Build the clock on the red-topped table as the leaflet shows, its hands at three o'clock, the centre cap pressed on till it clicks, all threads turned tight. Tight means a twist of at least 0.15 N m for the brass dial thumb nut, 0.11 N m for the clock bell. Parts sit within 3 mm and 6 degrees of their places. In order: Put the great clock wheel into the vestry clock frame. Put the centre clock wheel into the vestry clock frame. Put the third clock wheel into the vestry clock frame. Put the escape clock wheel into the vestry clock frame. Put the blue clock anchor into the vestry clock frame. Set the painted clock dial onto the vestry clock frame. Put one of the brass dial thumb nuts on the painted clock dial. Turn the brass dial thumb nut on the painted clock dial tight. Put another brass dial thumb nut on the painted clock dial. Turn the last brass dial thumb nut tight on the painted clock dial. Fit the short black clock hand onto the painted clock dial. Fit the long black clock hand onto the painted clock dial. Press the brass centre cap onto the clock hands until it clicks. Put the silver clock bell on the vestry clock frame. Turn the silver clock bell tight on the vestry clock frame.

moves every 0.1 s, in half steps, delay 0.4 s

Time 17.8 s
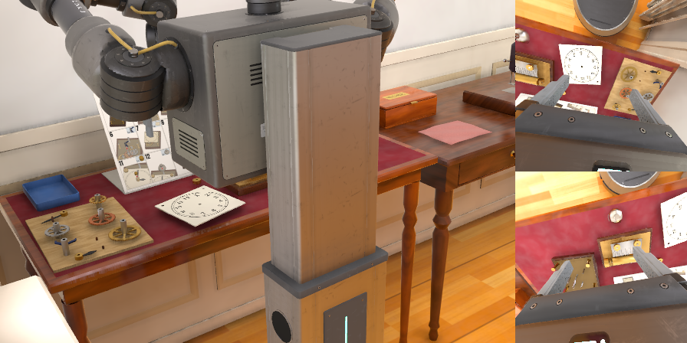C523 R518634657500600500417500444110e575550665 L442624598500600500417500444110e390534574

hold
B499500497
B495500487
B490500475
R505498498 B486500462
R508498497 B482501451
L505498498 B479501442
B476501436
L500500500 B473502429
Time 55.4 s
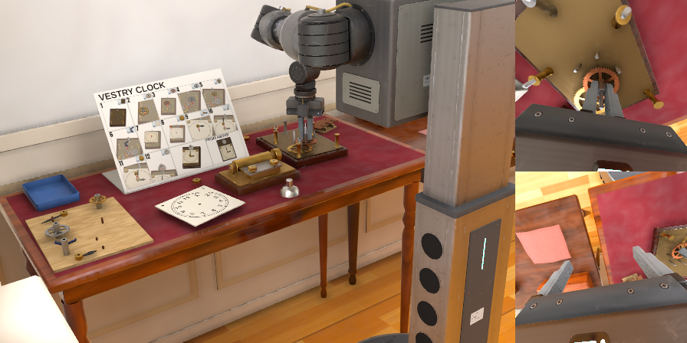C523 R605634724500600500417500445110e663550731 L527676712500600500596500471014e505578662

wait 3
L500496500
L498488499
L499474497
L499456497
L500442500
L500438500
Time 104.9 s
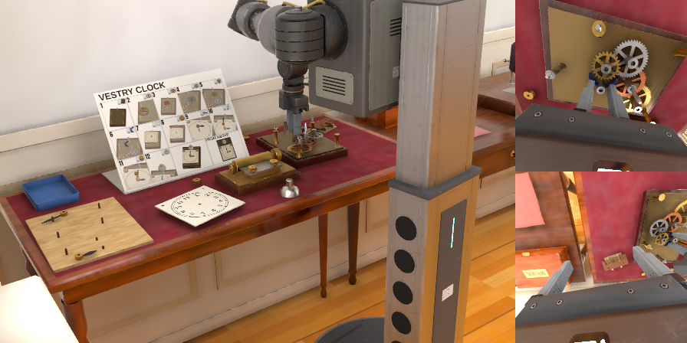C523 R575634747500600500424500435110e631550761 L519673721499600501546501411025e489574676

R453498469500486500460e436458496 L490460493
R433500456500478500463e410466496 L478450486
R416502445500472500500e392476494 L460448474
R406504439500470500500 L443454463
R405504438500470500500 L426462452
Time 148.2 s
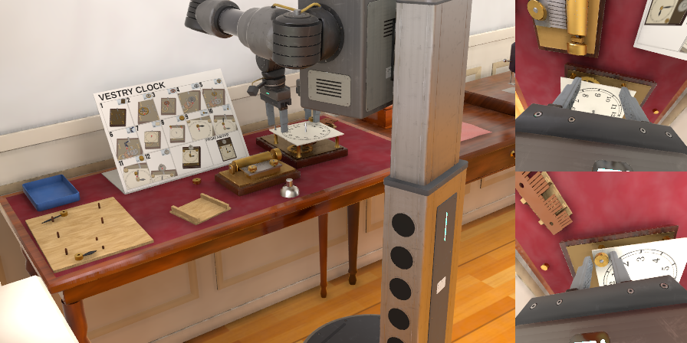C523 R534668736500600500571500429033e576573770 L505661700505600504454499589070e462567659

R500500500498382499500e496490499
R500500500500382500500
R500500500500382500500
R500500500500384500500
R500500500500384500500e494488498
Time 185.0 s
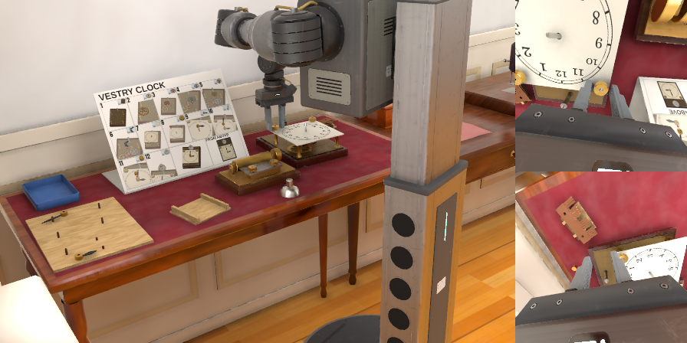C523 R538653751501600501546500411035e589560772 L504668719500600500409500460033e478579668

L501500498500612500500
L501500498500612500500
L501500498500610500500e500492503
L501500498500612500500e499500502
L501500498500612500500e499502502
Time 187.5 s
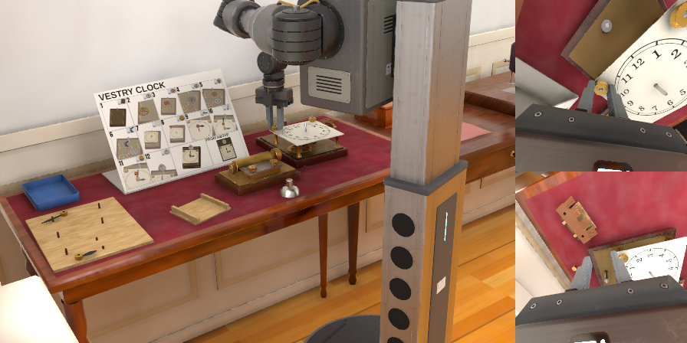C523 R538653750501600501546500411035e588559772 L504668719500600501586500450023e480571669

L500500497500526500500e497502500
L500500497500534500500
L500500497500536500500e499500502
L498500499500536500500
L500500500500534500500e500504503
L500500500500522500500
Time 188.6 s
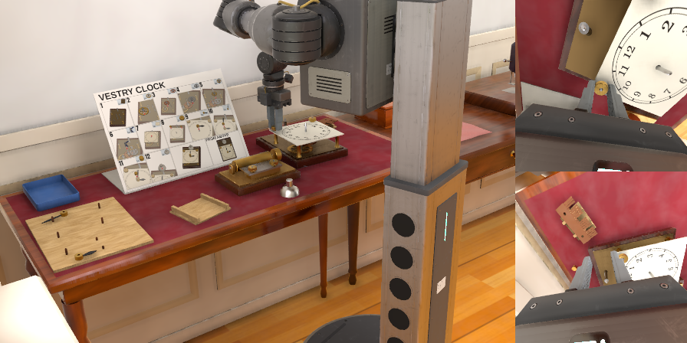C523 R538653750501600501546500411035e588559772 L504668719500600501564500423023e480571669

hold
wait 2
L501500498
hold
L500494500
L500482500
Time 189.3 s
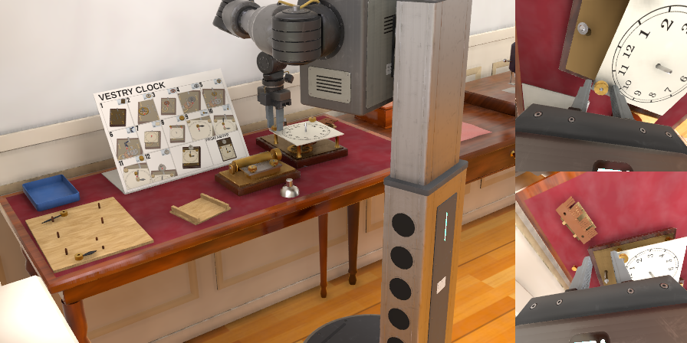C523 R538653750501600501546500411035e588559772 L503668719500600501562500422035e480570669

L495478493500496500500
L489482482500492500500
L474490463500482500500
L455496442500472500500
L440500423500462500500
L433500412500456500500
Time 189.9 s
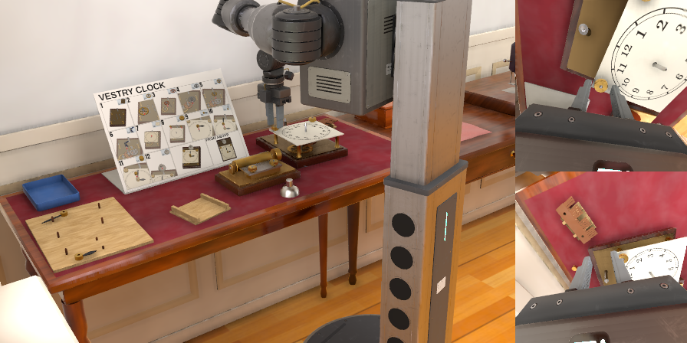C523 R539653751501600501546500411035e588559772 L503665718500600501564500423035e477568668

L432500408500454500500
L433500407498454499500
L432502408498454499500
L430502407498454499500
L430502407498452499500
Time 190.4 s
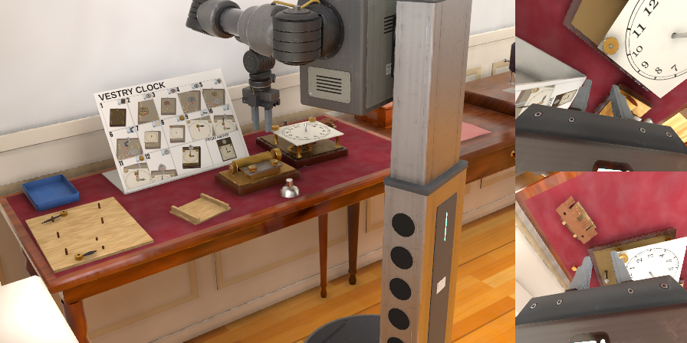C523 R538653751501600500546500411035e589559772 L492664703500600501581501442035e460568658

L430500407498454499500
L430500407499454502500
L430500407499454502500
L432502408500454500500
L432502408498454499500e459496392
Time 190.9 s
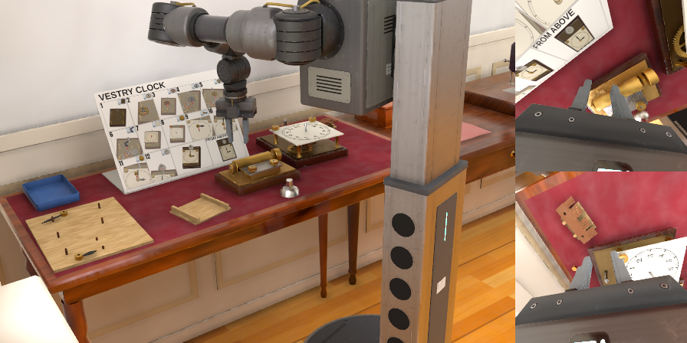C523 R538653751501600500546500411035e589559772 L472665677500600501599500484035e435570632

L432502408498454499500e466494393
L429502408500454500500e473496386
L430502407500454500500e478498382
L430502407500454500500
L432504408498454499500
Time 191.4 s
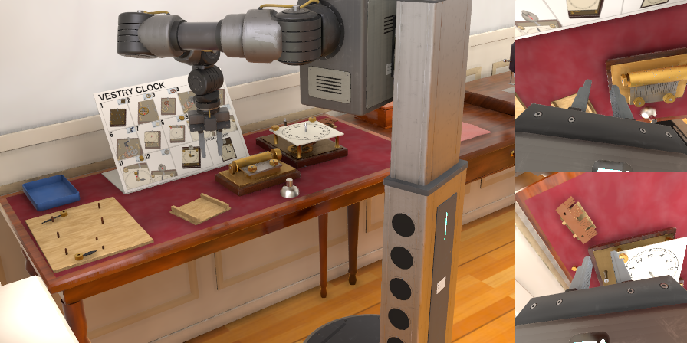C523 R538653750501600501546500411035e589559772 L454665653500600501597500526035e423569604

L430504407497452500500
L432504408499452502500
L430504407500452500500
L430506407500454500500e520496401
L429506405500454500500
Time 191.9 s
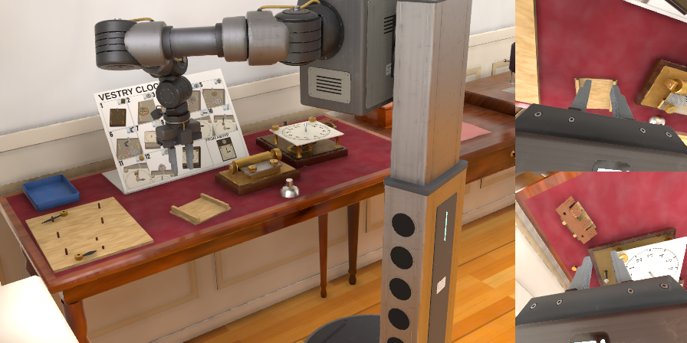C523 R538653750501600501546500411035e589559772 L436666629500600501578499563035e420570574

L432506408499454502500
L432506408499454502500
L432508408499454502500
L432508408500454500500
L430510407500454500500
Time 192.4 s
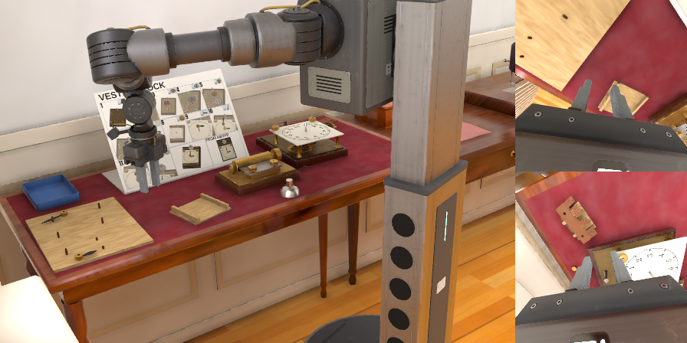C523 R538653750501600501546500411035e588559772 L418667605500600501545499589035e425570550

L429512408500454500500
L432514411499454502500
L432518411499454502500e506504490
L441524422499460502500e502504501
L451528438499468502500
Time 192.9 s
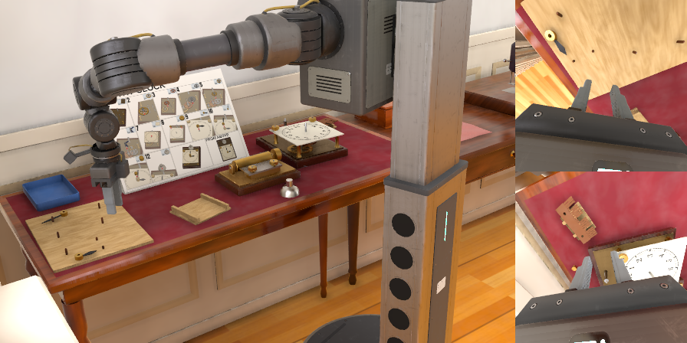C523 R538653750501600501546500411035e588559772 L402669584500600500509499600035e430571538

L469530460499480502500
L485528481
L497520495
L500510500502498501500
hold
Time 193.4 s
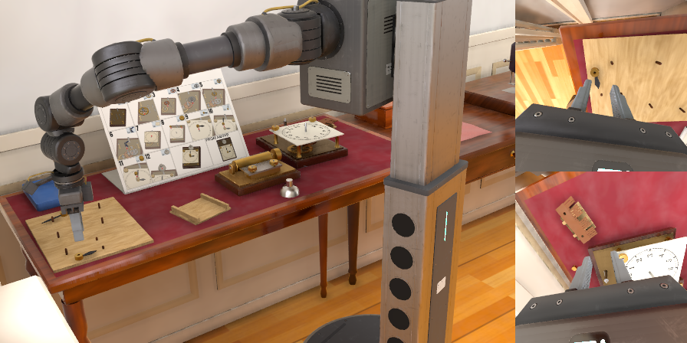C523 R538653750501600501546500411035e588559772 L386674563500600500472500596035e431573537

L500498500500500500500
hold
hold
L502506501
L504514501
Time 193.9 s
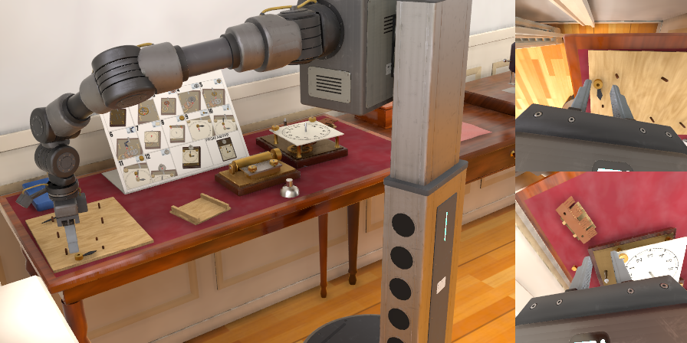C523 R538653750501600501546500411035e588559772 L384679560500600500468499595035e431576538

L507526501
L506532502
L504528501
L502518501
L501510498
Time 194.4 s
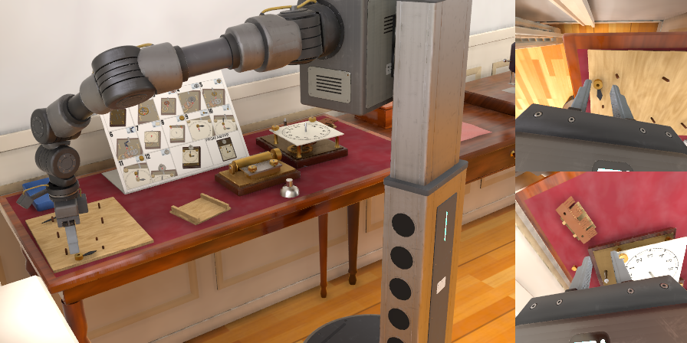C523 R538653750501600501546500411035e588559772 L384681560500600500468500595035e430577539

hold
L500500500
L500498500500500500465
hold
L500500500
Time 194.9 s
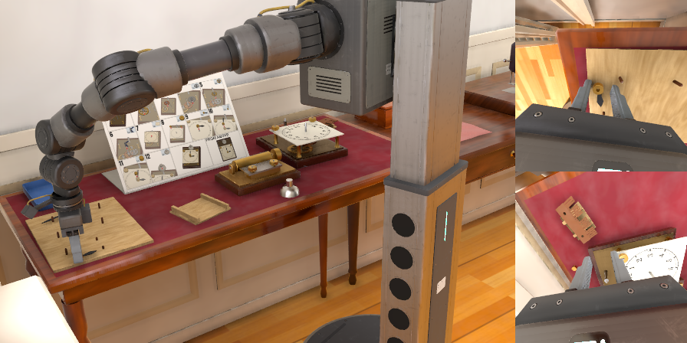C523 R538653750501600501546500411035e588559772 L385686560500600500468500595035e430579540

hold
hold
hold
hold
hold
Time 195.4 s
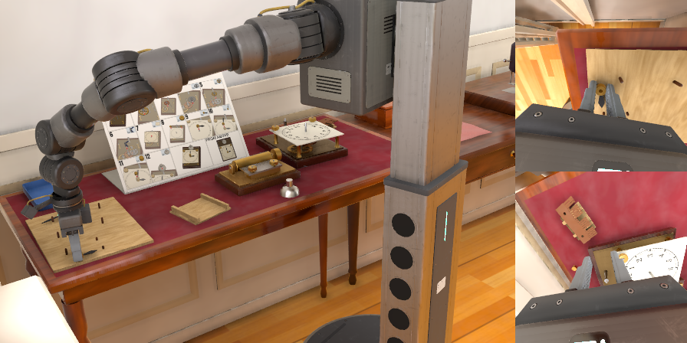C523 R538653750501600501546500411035e588559772 L385686560500600500468500595018e430579540

L500488500
L502472501
L502452501
L506436502
L514430512
L524432521
L533440529
L541448538
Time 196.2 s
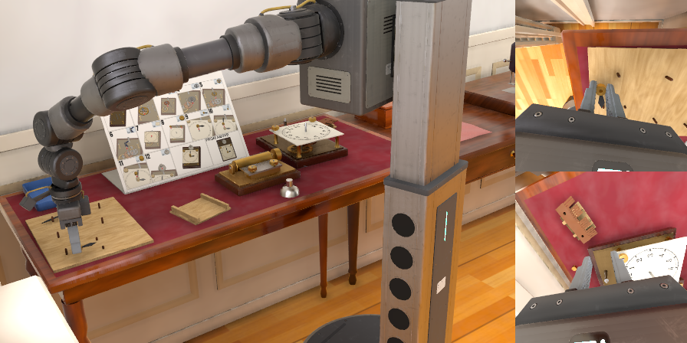C523 R538653750501600501546500411035e588559772 L385677561499600500468500595018e432575536

L551454548
L562458560
L571464568e499484502
L580470573
L582478577
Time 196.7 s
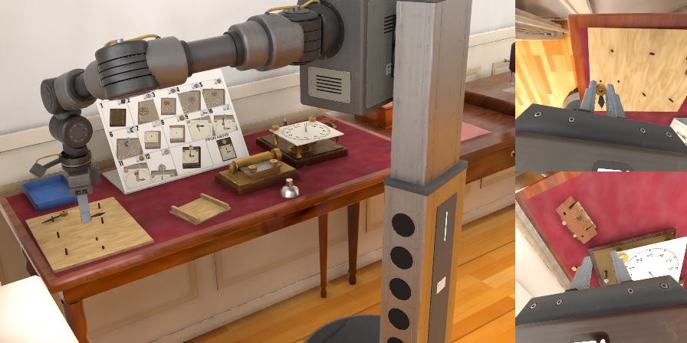C523 R538653750501600501546500411035e588559772 L393663568499600500468500595018e434571531

L582484577
L583488578e477488544
L585492579e471480557
L579496574e469480566
L571498565e472486563
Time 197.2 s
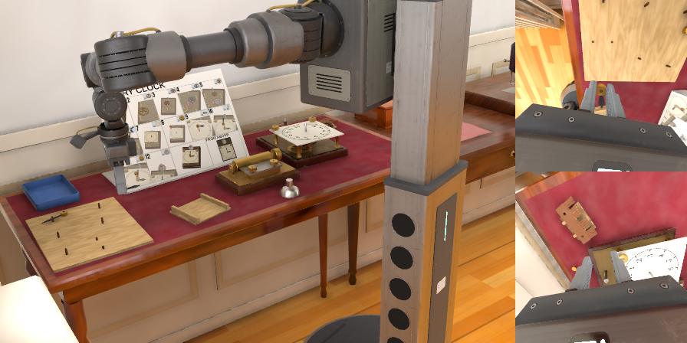C523 R539653750501600501546500411035e588559772 L414655587499600500468500595018e433568533

L551498548
L533502529
L515500513
hold
hold
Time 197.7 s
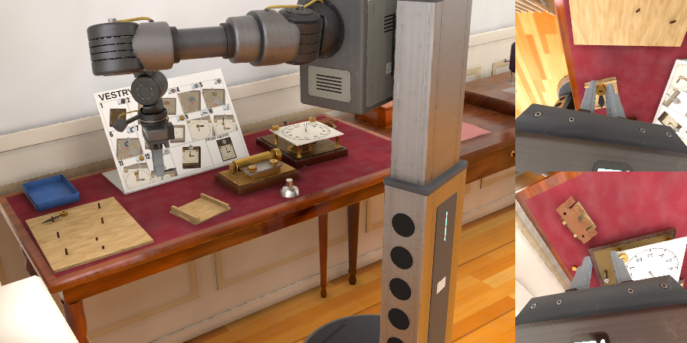C523 R539653751501600500546500411035e588559772 L432653604499600500468500595018e426564548

L502500501
hold
hold
B500500496
B500500484
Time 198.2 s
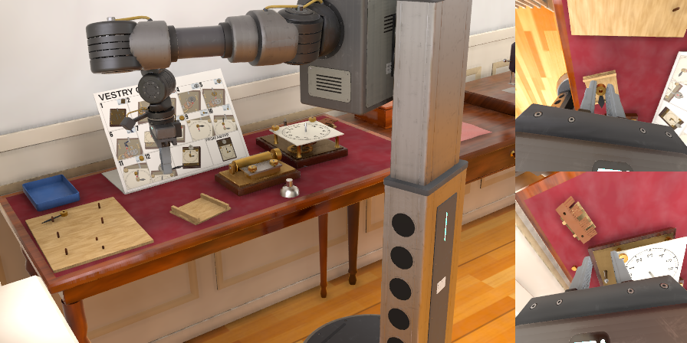C523 R538653750501600501546500411035e588559772 L434653606500600500468500595018e425564550

B500500466
R503500503 L500498503 B501500451
R505502504 B501500441
R505502504 L501498506 B501500435
R503500499 B500500435
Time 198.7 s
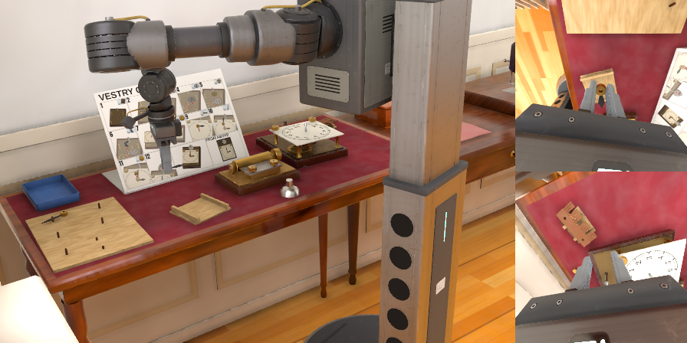C523 R545653752501600501541500409035e596559771 L433654613500600501473499596018e422564558

B500500441
B501500451
B501500464
L499502497 B500500481
R496500500
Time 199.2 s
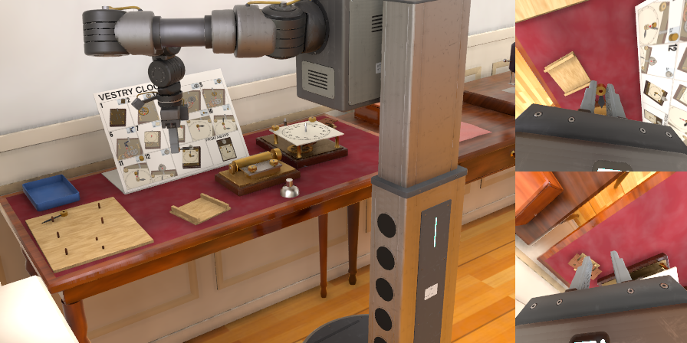C523 R577653755501600500519500402035e631559761 L436653646500600500496500600018e412564595

L498500495
hold
hold
hold
L512500507
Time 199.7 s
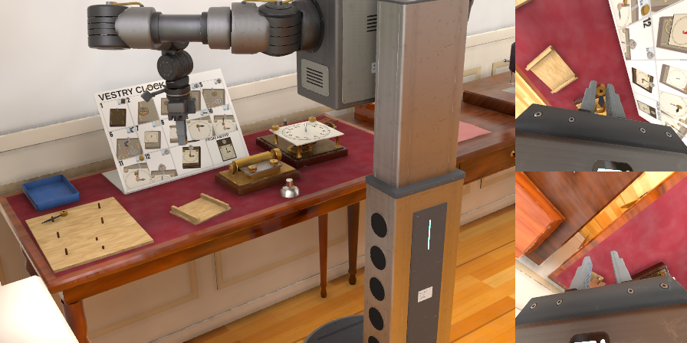C523 R586653754501600500512500401035e641559757 L438654655500600500503500600018e411564606

L523500513500498500500e503490531
L543500527e504480557
L563498541500496500500e509482583
L581498552500496500500e517488605
L590500556500496500500e528492618
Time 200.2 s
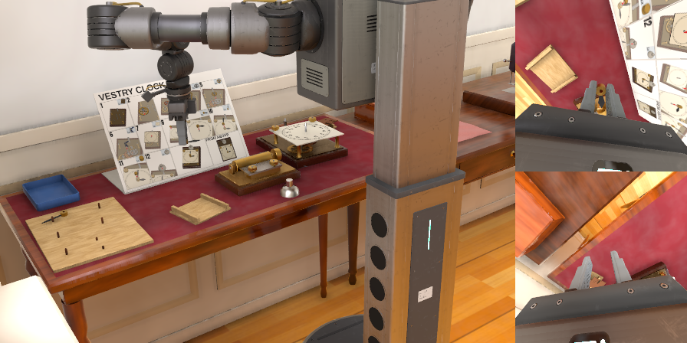C523 R586653754501600500512500401035e640559757 L439654656500600500503500600018e411564606

L593500559500496500500
L595500560501494498500
L593500559501494498500
L593500559501494498500
L593500559500496500500e572494609
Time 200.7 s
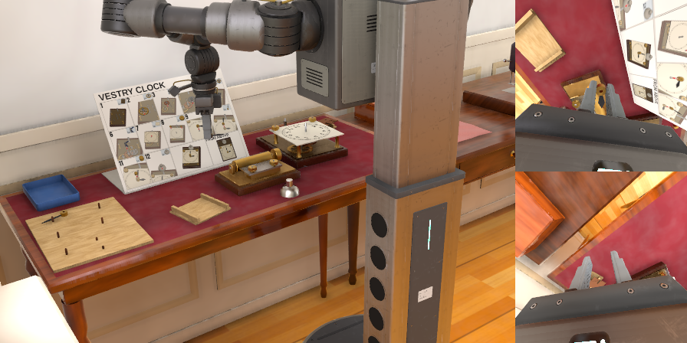C523 R586653754501600500512500401035e640559757 L457654667499600500499500600018e414560629

L595500560500496500500e576492602
L593498559500494500500e584478594
L591498559500494500500e589480586
L593500559500496500500e588488579
L593504559501496498500e586502567
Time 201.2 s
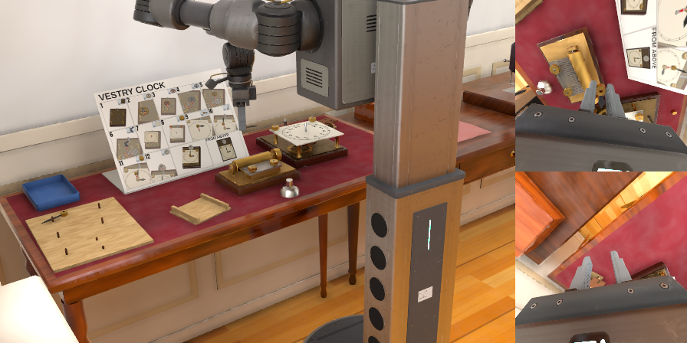C523 R586653754501600500512500401035e640559757 L482654683500600500494500600018e429560659

L593504559501494498500
L591504559502494501500
L588506555502496501500
L582508553503496499500
L563512541501496498500
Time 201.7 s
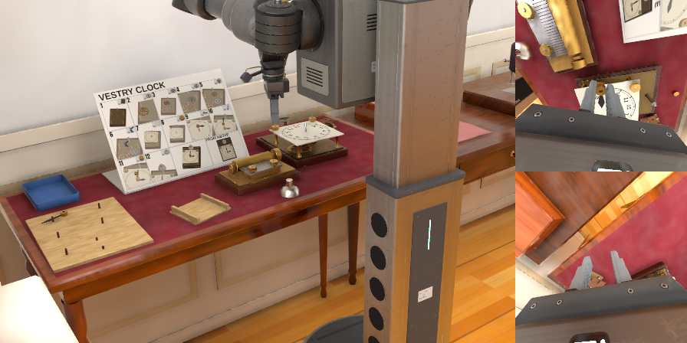C523 R586653754501600500512500401035e640559757 L508654700500600500489500599018e456558684

L541514527
L519520512
L505520504
L500514500
hold
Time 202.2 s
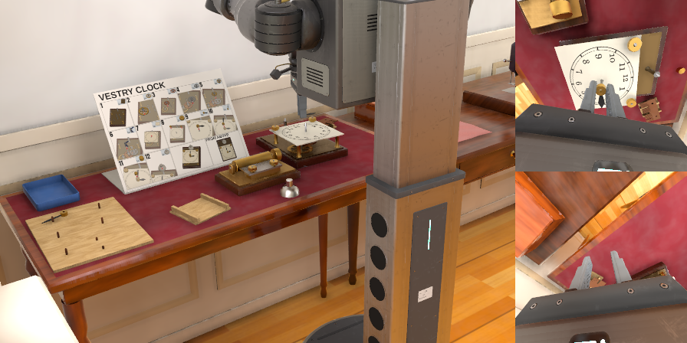C523 R586653754501600500512500401035e640559757 L526657712500600500486500599018e475562693

hold
hold
hold
L496500499500496500500
L494504498499490502500
L494506498499490502500
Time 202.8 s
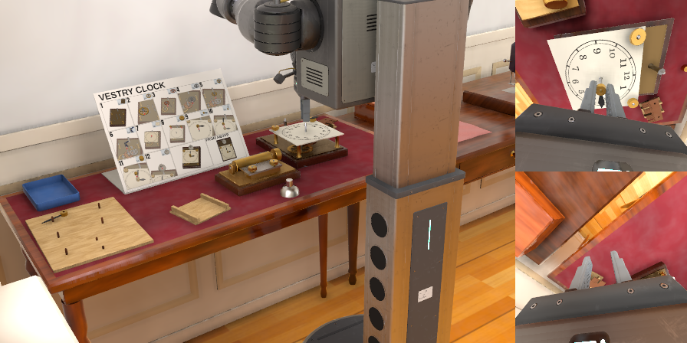C523 R586653754501600500512500401035e640559757 L527660712500600500486500599018e476564693

L496508499500492500500
L496510499500494500500
L498512499
L500512500
L500512500
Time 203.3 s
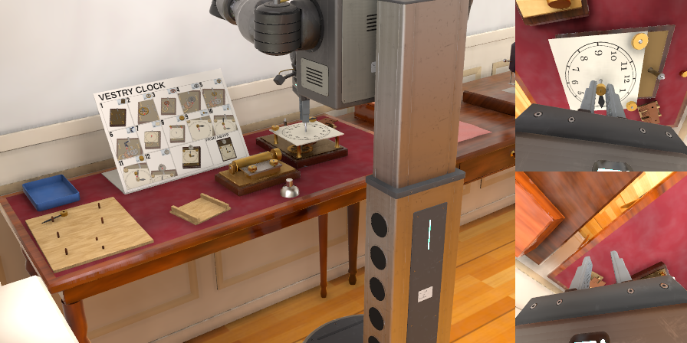C523 R586653754501600500512500401035e640559757 L526661712500600500480500598018e475565693

L498514499
L498512499
L498512499
L498512499
L498512499
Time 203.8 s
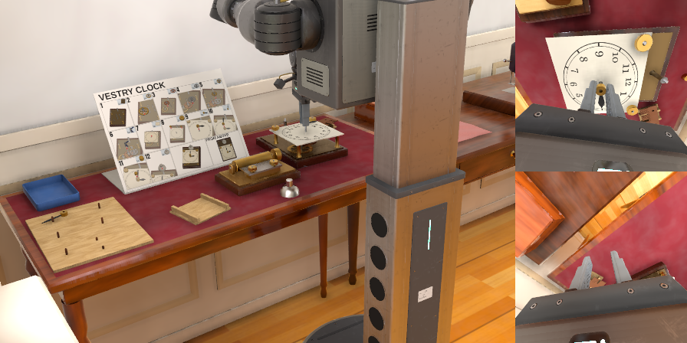C523 R586653754501600500512500401035e640559757 L526664712500600500478500598018e476568693

L498512499
L498512499e504502501
L498510499
L498508499
hold
